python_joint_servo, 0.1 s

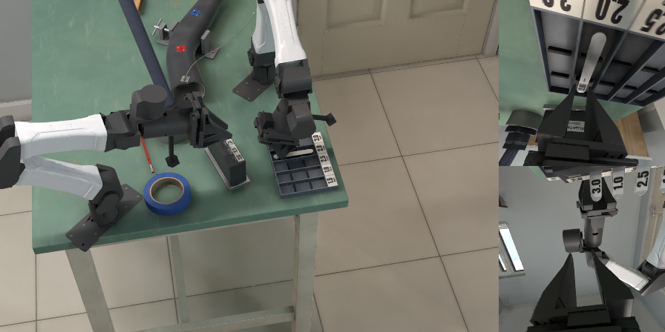R joints 61 -49 154 -6 95 -5, 224 -42 987, 55 82 -17, -83 54 -11, 30. L joints 38 9 116 56 67 -92, 278 100 825, -25 -30 -92, 77 -64 0, 20. Camera 1092 -954 2385, -42 48 -77, 77 64 -2
right.servo_j([1.063, -0.857, 2.695, -0.096, 1.654, -0.094])
right.gripper.move(0.030)
left.servo_j([0.656, 0.160, 2.029, 0.969, 1.173, -1.607])
left.gripper.move(0.020)

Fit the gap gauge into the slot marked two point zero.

left.servo_j([0.656, 0.167, 2.041, 0.950, 1.173, -1.607])
